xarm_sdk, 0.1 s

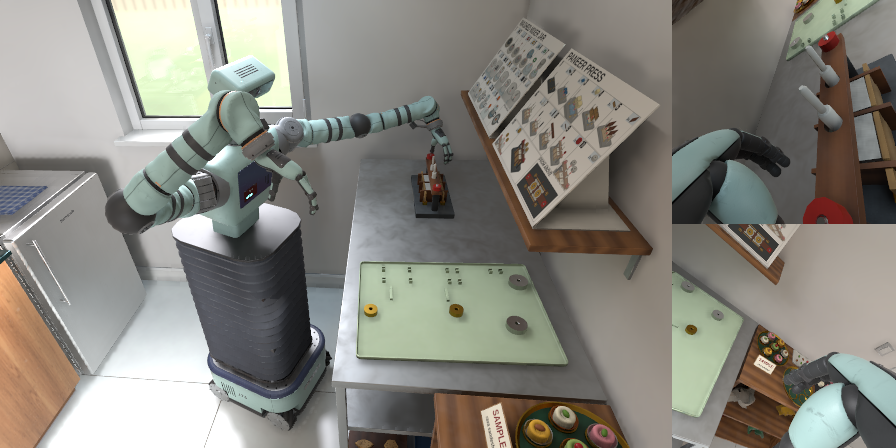R 455 -324 438, 0 0 -100, 100 0 0, 81, tips 13 -10 103, 18 89 104, 3 90 105. L 530 621 123, 0 0 -100, -88 48 0, 69, tips 10 4 104, 20 -77 106, 5 -77 105. Base. Camera 868 -914 874, -39 72 -57, 89 45 -4
right.set_servo_cartesian([454.8, -324.0, 437.7, -179.8, 0.2, 90.0])
right.set_gripper_position(850)
right.move_thumb(12.6, -10.4, 103.3)
right.move_index(17.8, 89.0, 104.3)
right.move_middle(3.4, 89.6, 105.3)
left.set_servo_cartesian([529.6, 621.3, 123.4, -179.9, -0.2, -118.9])
left.set_gripper_position(731)
left.move_thumb(9.6, 4.5, 103.6)
left.move_index(19.6, -77.5, 105.6)
left.move_middle(5.4, -77.3, 105.3)
base.move(0.0, 0.0, 0.0)

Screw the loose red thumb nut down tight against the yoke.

right.set_servo_cartesian([456.1, -324.5, 437.0, -179.8, 0.2, 90.0])
left.set_servo_cartesian([536.4, 610.6, 123.8, -179.8, 0.0, -118.8])
left.set_gripper_position(628)
left.move_thumb(12.7, -4.8, 104.8)
left.move_index(19.6, -77.9, 105.0)
left.move_middle(5.3, -77.1, 105.6)
base.move(0.0, -0.1, 0.0)
